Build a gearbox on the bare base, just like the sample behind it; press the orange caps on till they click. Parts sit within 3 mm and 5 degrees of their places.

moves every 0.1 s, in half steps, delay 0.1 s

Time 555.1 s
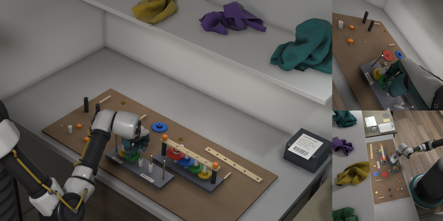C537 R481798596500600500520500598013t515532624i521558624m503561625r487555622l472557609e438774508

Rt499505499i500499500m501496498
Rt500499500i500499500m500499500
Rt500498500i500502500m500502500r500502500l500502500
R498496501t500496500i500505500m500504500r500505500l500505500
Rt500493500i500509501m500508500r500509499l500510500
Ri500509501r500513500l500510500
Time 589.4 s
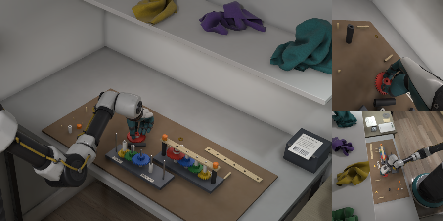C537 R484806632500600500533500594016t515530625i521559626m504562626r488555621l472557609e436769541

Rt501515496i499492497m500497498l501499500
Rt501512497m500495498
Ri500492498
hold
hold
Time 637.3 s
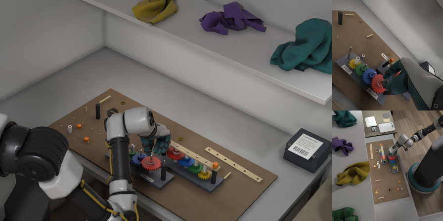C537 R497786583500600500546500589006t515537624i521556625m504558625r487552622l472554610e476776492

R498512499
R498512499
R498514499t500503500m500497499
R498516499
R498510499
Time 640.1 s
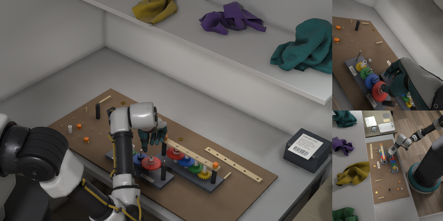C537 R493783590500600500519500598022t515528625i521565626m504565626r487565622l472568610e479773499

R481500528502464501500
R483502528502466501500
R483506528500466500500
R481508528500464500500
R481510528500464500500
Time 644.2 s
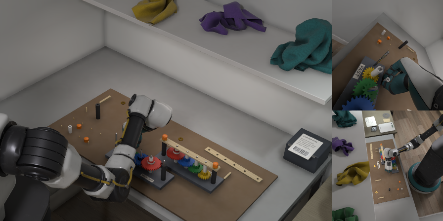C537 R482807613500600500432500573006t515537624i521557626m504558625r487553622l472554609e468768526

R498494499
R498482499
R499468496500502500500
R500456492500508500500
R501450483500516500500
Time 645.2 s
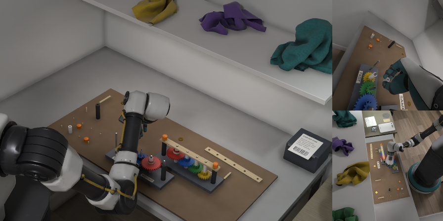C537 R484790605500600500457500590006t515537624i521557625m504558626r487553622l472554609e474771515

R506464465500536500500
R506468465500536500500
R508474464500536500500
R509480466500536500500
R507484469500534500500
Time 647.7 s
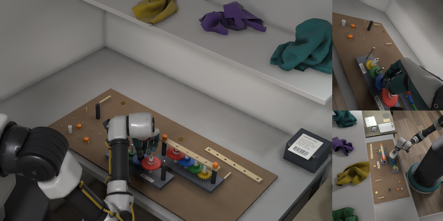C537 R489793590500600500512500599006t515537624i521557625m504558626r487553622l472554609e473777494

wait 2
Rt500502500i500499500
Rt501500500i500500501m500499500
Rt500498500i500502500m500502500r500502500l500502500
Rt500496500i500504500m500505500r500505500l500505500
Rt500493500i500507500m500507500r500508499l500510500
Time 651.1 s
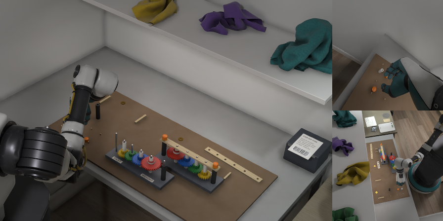C537 R434790629500600500422500562021t515529624i521565626m504565626r487565621l473567609e434762544

R457522525501478502500
R466520520502484501500
R477514513502490499500
R487504506
hold
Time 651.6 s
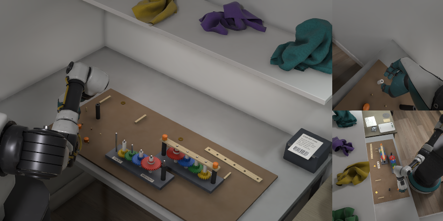C537 R426796635500600500413500549021t515529624i521565626m504565626r487565621l473567609e431756549

hold
hold
hold
R499512496
R499526496
R499532496
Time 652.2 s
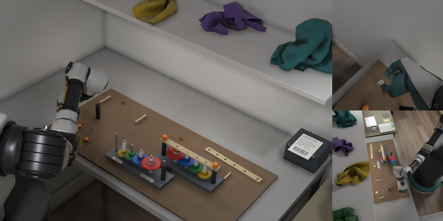C537 R426799635500600500413500549021t515529624i521565626m504565626r487565621l473567609e432756549

R497528497
R497522497
R498516499
hold
hold
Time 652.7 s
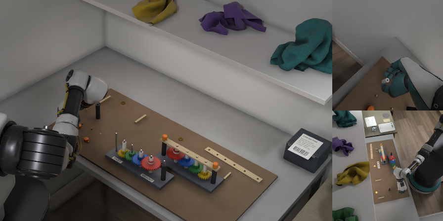C537 R426806634500600500413500549021t515529624i521565626m504565626r487565621l473567609e432757548

hold
hold
R497498497500498500500t500505500i500494500m500494500r500495500l500495500
hold
Ri500494500m500494500r500495500l500495500
Rt500504500i500495500m500496500r500495500l500495500
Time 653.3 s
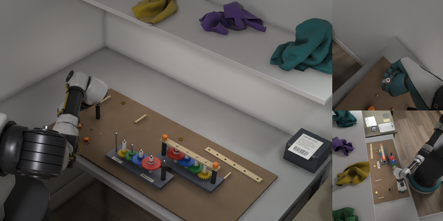C537 R426806634500600500413500549012t515533624i521560626m504559626r487561621l473563609e432757548

Rt500504500
Rt500501499i500498499m500498499
Rt500503499i500498499m500498499r500494500l500494500
hold
Rt500504499i500498500m500497499r500494500l500495500
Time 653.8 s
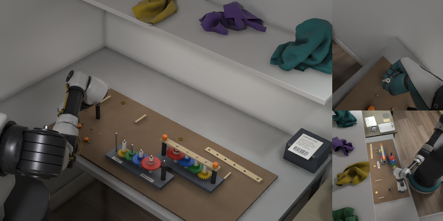C537 R426806634500600500413500549007t516535624i521556625m504557626r487554622l472556609e432757548

hold
hold
R499484498
R501470496500502500500
R512462490500510500500
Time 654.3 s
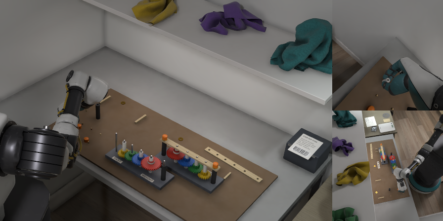C537 R426804634500600500413500549006t516536624i521556626m504556626r487550622l472553609e432757548

R522460481500518500500
R534458473500524500500
R541458469500530500500
R548458465500534500500
R553456461500536500500
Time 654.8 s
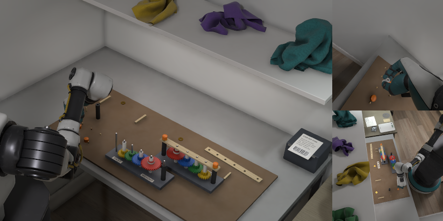C537 R434794628500600501425499566006t516536624i521556626m504556626r487550622l472553609e434765540

R553458461498538501500
R553462461498538499500
R553466461499538498500
R553468461500536500500
R553470461500538500500
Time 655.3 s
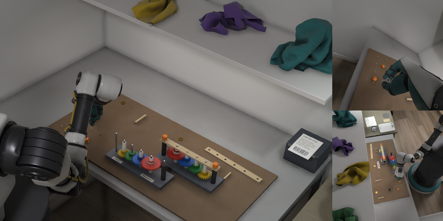C537 R449784618500600501452499588006t516536624i521556626m504556626r487550622l472553609e440772532

R553474461499538498500
R553476461498538499500
R553478461498538501500
R553484460500538500500t498503499
R553488461499536498500
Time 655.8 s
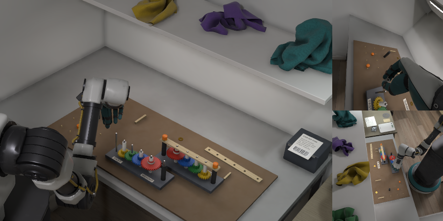C537 R464778608500600500485500599006t516536624i521556626m504556626r487550622l472553609e448776523

R549494463499536498500
R548500465500534500500
R541506469500530500500
R538510472500526500500
R529512477499522498500
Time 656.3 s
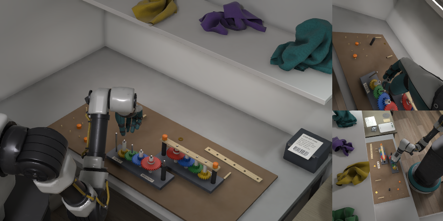C537 R477779599500600500516500599006t515535624i521555625m504556626r487550622l472553609e456779514

R522512481499516498500
R511508488500510500500
R503502497500504500500t500504499
R498498499
R496496499
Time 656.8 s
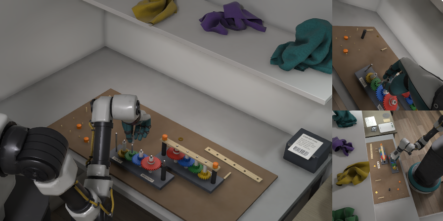C537 R481782596500600500527500596006t515535624i521555625m504556626r487550622l472553609e458779510

hold
R498504501
R499512502
R498516501
R498512499
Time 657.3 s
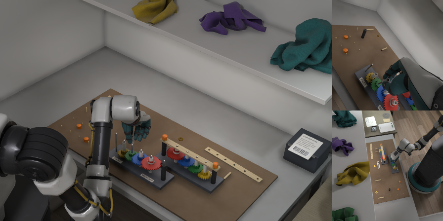C537 R481784596500600500526500596006t515535624i521555626m504556626r487550622l472553609e457780510

R498516499
R498520499
R498526499
R498526499
R498520499
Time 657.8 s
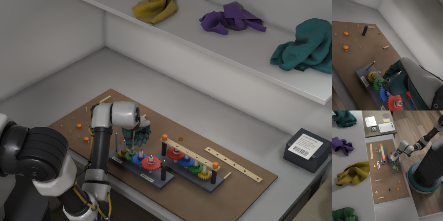C537 R481790596500600500526500596006t515536624i521555625m504556626r487550622l472553609e456781507

R497514497
hold
R498500499
hold
Rt501503499
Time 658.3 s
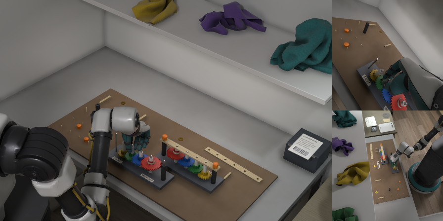C537 R481793596500600500526500596005t515536624i521555625m504557626r487550622l472553609e455782505

hold
Rt500501500m500499500
Rt499499500i500501500m500501500r500501500l500501500
Rt499497500i500504500m500503500r500504500l500504500
Rt500495500i500506500m500505500r500506500l500506500
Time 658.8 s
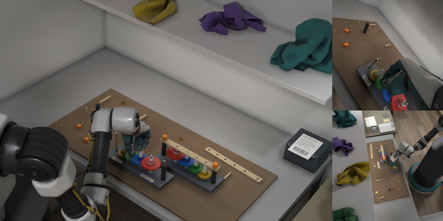C537 R481793596500600500526500596007t515534624i521556625m504558626r487550622l472553609e455782505

Rt500491500i500510500m500510499r500513500l500512500
Rt500495500m500507499r500510500
Rr500510500l500508500
Rl500505500
hold
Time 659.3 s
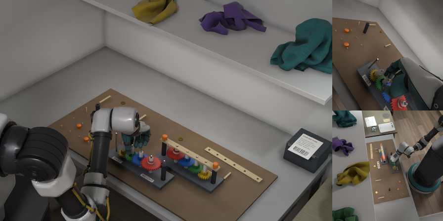C537 R481793596500600500526500596024t515527624i521566625m504567625r487565622l472567609e455782505

hold
hold
R498492499
R495468504
R489444512
R476442538500498500500
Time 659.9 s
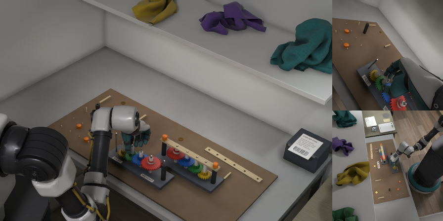C537 R481789597500600500526500596024t515527624i521566625m504567625r487567622l472569609e455781509

R461454566500496500500
R450470585500494500500
R444484593
R444494593499496498500
R446500593499496498500
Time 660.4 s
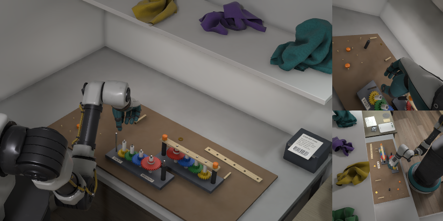C537 R470781617500600500523500597024t515527624i521566625m504567625r487567622l472569609e439772532

R446506593502494499500
R446510593
R447514590502496499500
R450516585502496499500
R457516575502496499500
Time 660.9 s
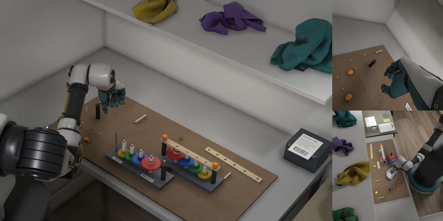C537 R456784642500600499518501598024t515527624i521566625m504567625r487567622l472569609e432758547

R462514563
R471514550502498499500
R476512538
R487506520
R495500506
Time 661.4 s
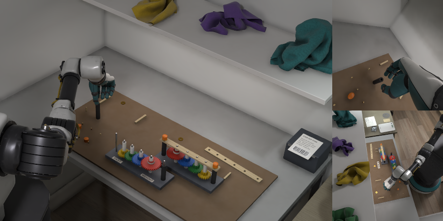C537 R448788657500600499516501599024t515527624i521566625m504567625r487567622l472569609e430746555

R499498498502500501500
hold
hold
R495510497
R494526495
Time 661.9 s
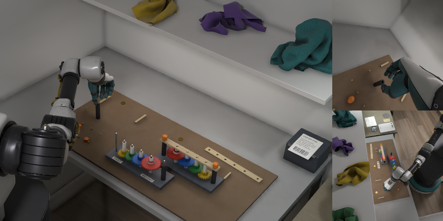C537 R448789657500600500516500599024t515527624i521566625m504567625r487567622l472569609e430747555

R494532493
R497528497
R498522499
R499516498
R499506496
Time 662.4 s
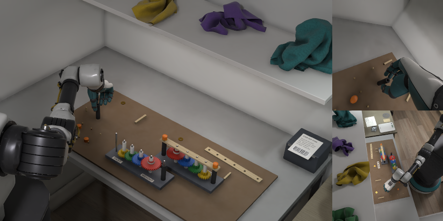C537 R447797657500600500516500599024t515527624i521566625m504567625r487567622l472569609e430748554

R497500497
hold
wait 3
Rt500505500i500495500m500496500r500495500l500495500
hold
Ri500495500m500496500r500495500l500495500
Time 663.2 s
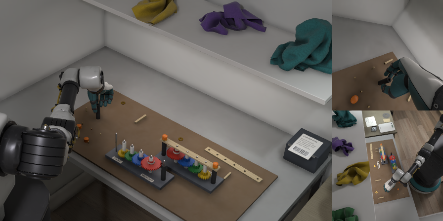C537 R447798657500600500516500599020t515530624i521564626m504565625r487564622l472566609e430748554

Rt500503500i500494500m500496500r500495500l501495500
Rt500503500i500495500m500496500r500495500l501495500
Rt500503500i500496500m500495500
Rt500501500m500496500l500498500
Rt500503499i500497499m500500499r500496500l500496500
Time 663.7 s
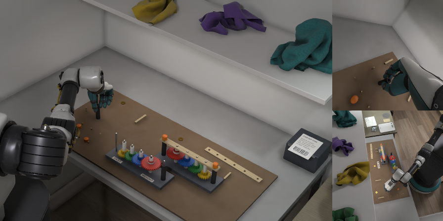C537 R447797657500600500516500599010t515534624i521557626m504559626r487557622l473559609e430748554

Rt500505498
Rt500507498i500496499m500499499r500496500l500496500
Rt500505499i500497499
Rt500503500m500497500
hold
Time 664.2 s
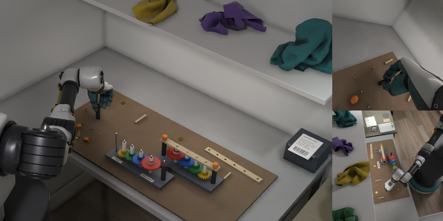C537 R447798657500600500516500599008t515535624i522556625m504560625r487552622l472554609e430748554

hold
Rt501504499i499498500
R498490499
R498478499
R498468499
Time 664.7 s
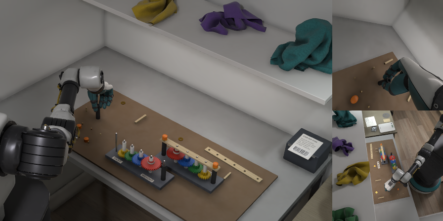C537 R447797657500600500516500599008t516535624i521556626m504559626r487552622l472554609e430748554

R497466497
R501464489
R507462475
R516462456
R522460441499498498500
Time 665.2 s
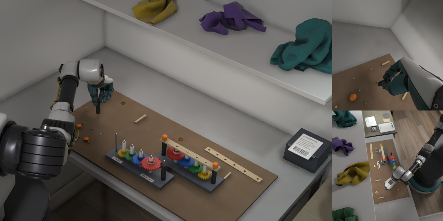C537 R448788653500600500516500599008t516535624i521555626m504559626r487552622l472554609e429753551

R527458429t499505499i500497499m501497499r500498500l500499500
R531454420t499506499
R534456411498498501500i500497499m500496499l500499500
R536458408t499506498l500499500
R536462410498498501500
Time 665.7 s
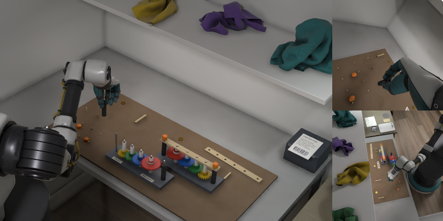C537 R457777633500600501515499599006t515536625i521554626m504559626r487550622l472553609e432765540

R534466415498498501500
R531470420t499504499m501495498
R527476429498498501500t499505499
R522486439
R518498453
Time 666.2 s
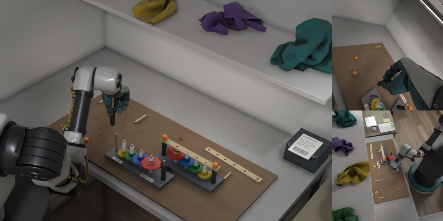C537 R465770612500600501513499599006t515535625i521554625m504559626r487550622l472552609e440772531

R512504469t500504499i500499500m500496498
hold
hold
R496496499t499503499i500500499m500497499
Rt499502499
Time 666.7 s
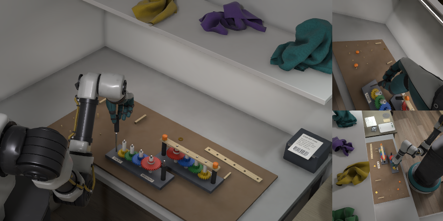C537 R467771607500600500513500599006t516535625i521554626m504559626r487550622l472552609e443774528

R498500499m500498499
R496508501t499505498i500499500m501496498
R496514501
R496512501
R498514499t499504499
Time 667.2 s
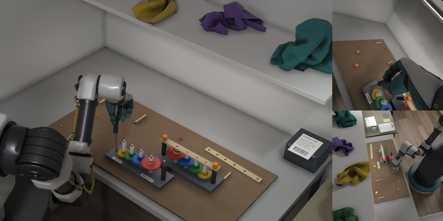C537 R467774607500600500513500599006t515535624i521554625m504559626r487550622l472552609e442775527

R498518499
R497532497i499498499
R498540499
R499546496t499505499i500498500
R499550496t499506498
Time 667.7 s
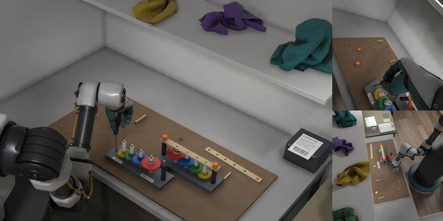C537 R467781607500600500513500599006t515535624i521552624m504559625r487550622l472552609e441778522

R498548499
R498538499
R499528496
R499520496
R498510499
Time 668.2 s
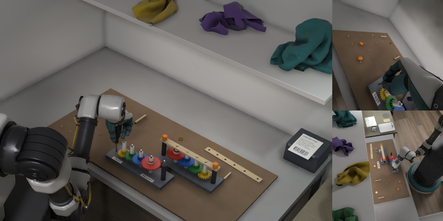C537 R467792607500600500513500599005t516536624i521552625m504559626r487550622l472552609e440780517

R498504499
hold
hold
hold
R498498499
R498502499
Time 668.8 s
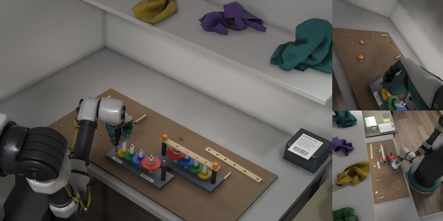C537 R467794607500600500513500599005t516536624i521552625m504559626r487550622l472552609e440780517

R498506499
R498508499
R498510499
R498510499
R498508499
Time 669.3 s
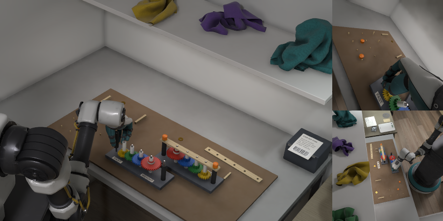C537 R467797607500600500513500599005t515536624i521552625m504559626r487550622l472552609e440781516

R498508499
R498508499
R498508499
R498508499
R498508499
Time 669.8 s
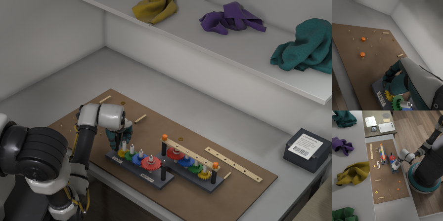C537 R467800607500600500513500599005t515536624i521552625m504559626r487550622l472552609e440781515

R497506497
R497502497
R499500498
hold
hold
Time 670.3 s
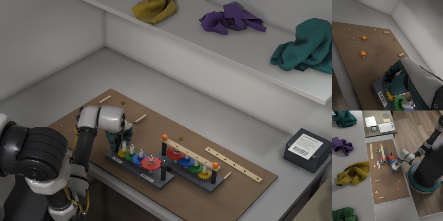C537 R467801607500600500513500599005t515536624i521552625m504559626r487550622l472552609e440781514

hold
Rt499503500m500497499
R498496499t500501500m500499500
Rt500499500i500501500m500501500r500501500l500501500
Rt500497499i500504500m500504500r500504500l500504500
Rt500495499i500508500m500505499r500507500l500506500
Rt500493500i500512500m500507499r500510500l500514500
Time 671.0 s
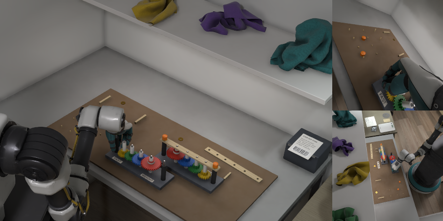C537 R467801607500600500513500599010t515533624i521554625m504562626r487553622l472555609e440781514

Rt500496501m500503500r500509500
Rr500509500
hold
Rm500499500
R498490499
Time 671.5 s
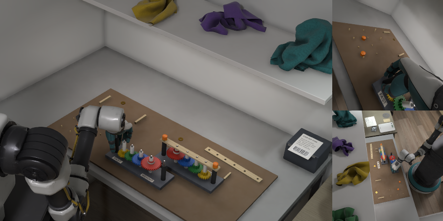C537 R467801607500600500513500599022t515528625i521565625m504566625r487566622l472567609e440781514

R498468499
R498442499
R500422500
R508416498500502500500
R534430494500506500500
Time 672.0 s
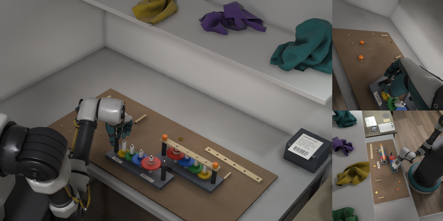C537 R467789607500600500513500599022t515528625i521565625m504565625r487566622l472567609e441779520

R558456493500512500500
R569478492500514500500
R562494492500512500500
R550504494500510500500
R536508496500508500500
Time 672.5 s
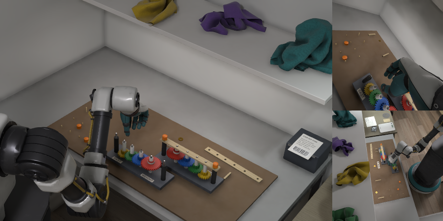C537 R482782606500600500523500597022t515528625i521565625m504565625r487566622l472567609e457776519

R518504497
hold
R499496498
hold
Ri500501501
Rt499495501i499507502m500496497r500498499
Rt500482502i498521503m501483484r501486491l502494498
